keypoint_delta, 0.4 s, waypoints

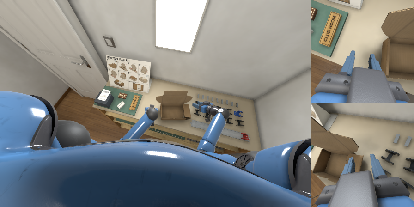R 341 762 385, -39 65 65, 91 19 36, 45. L -35 781 345, -8 85 53, 99 13 -7, 40. Base. Head 9 63. Camera 1751, 0 89 45, 100 0 0

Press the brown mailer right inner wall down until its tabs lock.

R486522492498469525494503495 L588549493491463551491461540 B500500500
